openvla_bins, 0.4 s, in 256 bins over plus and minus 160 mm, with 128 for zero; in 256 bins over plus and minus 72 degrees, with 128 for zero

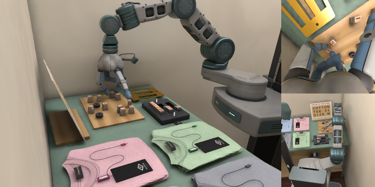R -120 -13 853, -2 93 38, -80 21 -56, 20, tips 0 -20 157, 126 0 136, 0 20 158, 23 0 98. Base. Camera 353, 2 -93 -37

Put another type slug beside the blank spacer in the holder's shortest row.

128 130 129 128 128 128 31 128 129 128 128 128 128 128 126 128 128 128 128 128 128 128
